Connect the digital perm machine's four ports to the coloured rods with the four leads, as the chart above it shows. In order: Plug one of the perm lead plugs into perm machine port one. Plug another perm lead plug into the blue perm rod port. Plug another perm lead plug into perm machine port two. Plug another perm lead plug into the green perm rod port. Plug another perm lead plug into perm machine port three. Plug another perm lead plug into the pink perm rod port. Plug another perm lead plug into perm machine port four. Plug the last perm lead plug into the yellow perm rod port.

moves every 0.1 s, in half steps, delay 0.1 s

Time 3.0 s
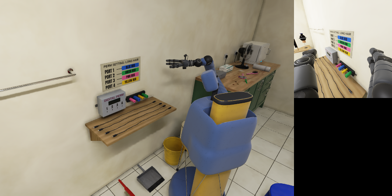C527 R557622653401507492492506600152t500408677i515590678m485590678e692677731

R498498496
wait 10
R497492497e504502501
R497484497
R498478496e504488501
R498472496e507482501
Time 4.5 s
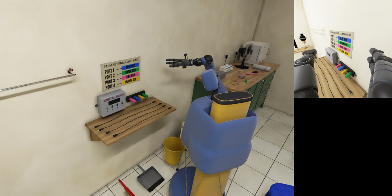C527 R556619653401507492492506600152t500408677i515590678m485590678e692675731

R500464497e507474501
R500460497e504472501
R498452496e504464501
R497450494e504460501
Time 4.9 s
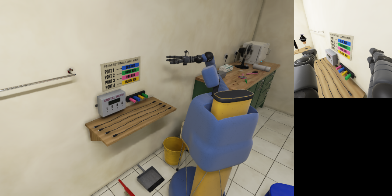C527 R557611653401507492492506600152t500408677i515590678m485590678e692667731

R498446496e506458500
R500452497e506464500
R499458499e504470501
R497454497e504466501
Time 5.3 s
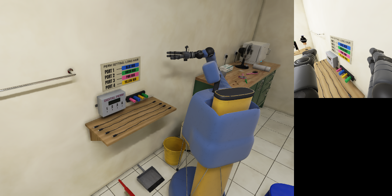C527 R557601653401507492492506600152t500408677i515590678m485590678e692657731

R498458496e504468501
R498458496e506468503
R498452496e504464501
R498456496e504466501
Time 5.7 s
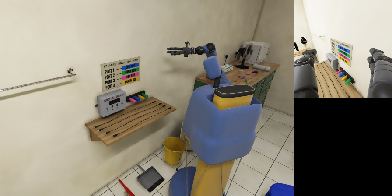C527 R557591653401507492492506600152t500408677i515590678m485590678e692647731

R498456496e506466503
R497454497e507464501
R497450497e506462500
R498458496e504470501
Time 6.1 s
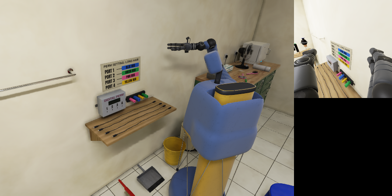C527 R557582653401507492492506600152t500408677i515590678m485590678e692638731

R498460496e504472501
R498460496e506470503
R498458496e506468503
R498452496e506464503
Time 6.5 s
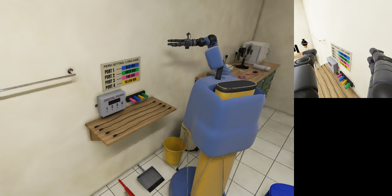C527 R557573653401507492492506600152t500408677i515590678m485590678e692629731

R498452496e504464501
R498450496e504462501
R498450496e507462501
R497454497e507464501
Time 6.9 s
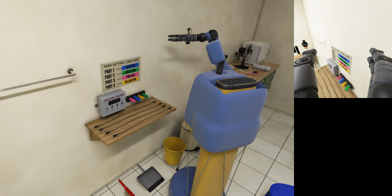C527 R557563653401507492492506600152t500408677i515590678m485590678e692619731

R497454497e506464503
R498454496e504466501
R498452496e504464501
R497452494e504464501
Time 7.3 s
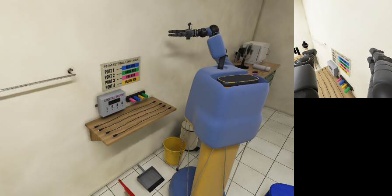C527 R557554653401507492492506600152t500408677i515590678m485590678e692610731

R497452494e507464501
R498458496e507470501
R498460496e506472503
R498456496e506468503
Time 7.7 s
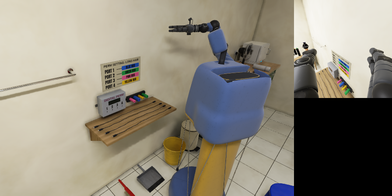C527 R557545653401507492492506600152t500408677i515590678m485590678e692601731

R498452496e506464503
R498452496e507464501
R497452494e507464501
R498456496e506468503
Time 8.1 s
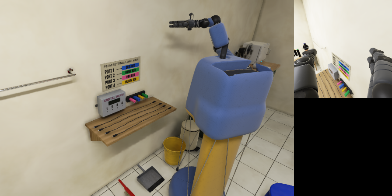C527 R557535653401507492492506600152t500408677i515590678m485590678e692591731

R498456496e506470503
R497456497e506468503
R497460494e506470503
R497466494e507476504
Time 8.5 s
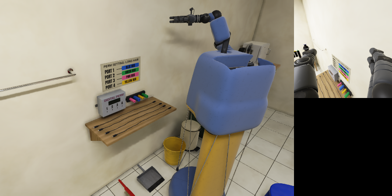C527 R557527653401507492492506600152t500408677i515590678m485590678e691582731

R498470496
R498478496e507492501
R498486496e507498501
hold
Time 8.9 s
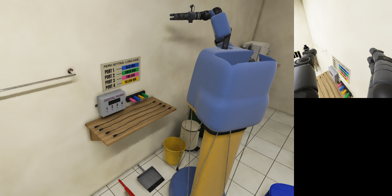C527 R557522653401507492492506600152t500408677i515590678m485590678e692577731

hold
hold
hold
hold
B499501501
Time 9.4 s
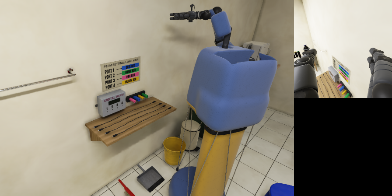C527 R557522653401507492492506600152t500408677i515590678m485590678e692577731

B494505507
B485512515
B476520524
B468526532
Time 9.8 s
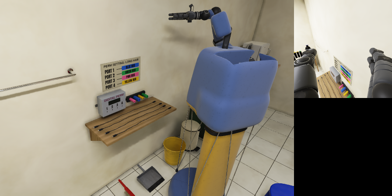C527 R551522644401507488488506599152t500408677i515590678m485590678e681576726

B461531540
B455536546
B450540551
B448541552
